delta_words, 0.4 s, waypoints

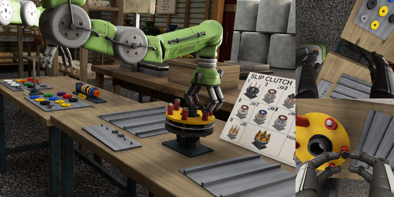R 199 272 1056, 0 100 0, 71 0 -71, 17, tips 19 -17 130, 18 17 131, -18 17 131, -18 -17 131. L -427 214 1585, 0 100 0, 46 -1 89, 126, tips 19 74 147, 18 -74 147, -18 -74 146, -18 74 147. Base. Camera 1250, 1 22 98, 100 -6 0

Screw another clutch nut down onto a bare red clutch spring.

R left 4 down 1 away 8 tipaway 1 cw 31 close 17t500510494i500482490m500483490r500518490 L right 0t500499501i500501500m500500500r500501499 B500500500
